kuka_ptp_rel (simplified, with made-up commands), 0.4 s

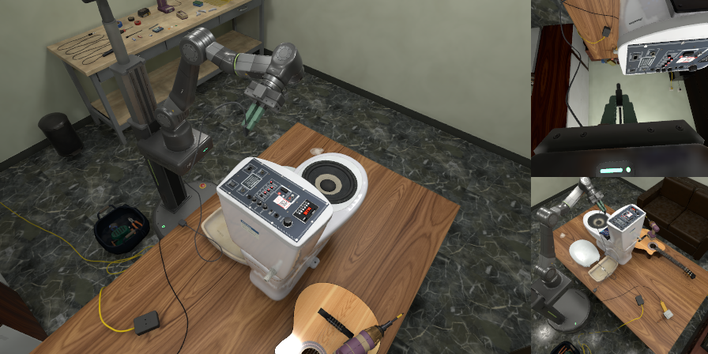R joints -5 37 44 -56 105 -92, 615 -169 744, -9 -82 -57, 99 -11 0, 10. Torso joints 528. Camera 1033 -745 1351, -34 55 -77, 85 53 1

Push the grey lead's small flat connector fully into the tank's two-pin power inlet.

PTP_REL {A1 3.31, A2 4.06, A3 -1.63, A4 0.57, A5 -3.50, A6 0.61}
GRIP(0.0)
